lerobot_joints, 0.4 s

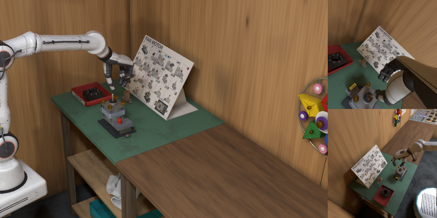R joints 2 1 102 -4 44 -23, 656 13 199, 4 0 -100, 100 9 4, 36, tips 21 38 177, 34 95 178, 9 95 178, -14 57 94, -30 55 85. Torso joints 366. Camera -601 -1577 1217, 61 62 -49, 72 -69 2
{"j1.pos": 2.5, "j2.pos": 1.0, "j3.pos": 102.1, "j4.pos": -4.0, "j5.pos": 44.0, "j6.pos": -23.4, "grip.pos": 27, "thumb_x.pos": 21.2, "thumb_y.pos": 37.7, "thumb_z.pos": 176.7, "index_x.pos": 33.8, "index_y.pos": 95.0, "index_z.pos": 178.5, "middle_x.pos": 9.1, "middle_y.pos": 95.4, "middle_z.pos": 178.3, "ring_x.pos": -13.9, "ring_y.pos": 57.1, "ring_z.pos": 93.6, "little_x.pos": -30.1, "little_y.pos": 55.1, "little_z.pos": 84.7, "t1.pos": 366.4}

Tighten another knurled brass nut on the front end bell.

{"j1.pos": 9.0, "j2.pos": 4.3, "j3.pos": 98.9, "j4.pos": 13.4, "j5.pos": 52.4, "j6.pos": -58.8, "grip.pos": 27, "thumb_x.pos": 20.5, "thumb_y.pos": 37.1, "thumb_z.pos": 176.4, "index_x.pos": 33.8, "index_y.pos": 95.3, "index_z.pos": 177.9, "middle_x.pos": 9.2, "middle_y.pos": 95.3, "middle_z.pos": 178.3, "ring_x.pos": -14.0, "ring_y.pos": 57.6, "ring_z.pos": 93.4, "little_x.pos": -29.7, "little_y.pos": 55.3, "little_z.pos": 83.9, "t1.pos": 366.4}
